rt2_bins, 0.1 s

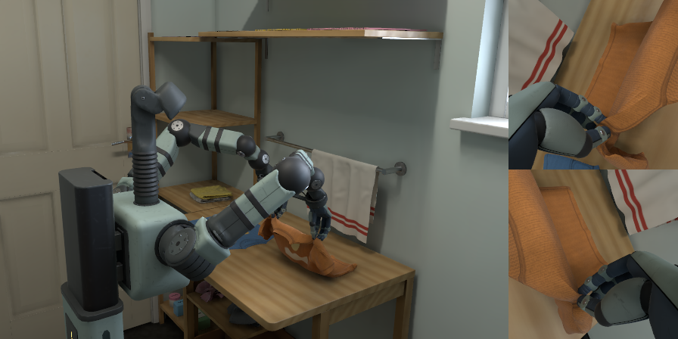R 529 -143 156, -22 -9 -97, 92 31 -24, 0, tips 13 37 102, 19 48 105, 4 46 104, -10 43 102. L 533 63 160, -21 8 -97, -91 34 23, 0, tips 14 -36 103, 18 -48 105, 3 -48 105, -10 -43 102. Base. Camera -437 -1176 726, 56 79 -25, 82 -58 1

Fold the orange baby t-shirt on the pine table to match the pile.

0 122 128 123 126 133 128 255 128 128 128 128 128 128 128 128 128 128 128 128 122 128 123 130 134 128 255 128 128 128 128 128 128 128 128 128 128 128 128 128 128 128
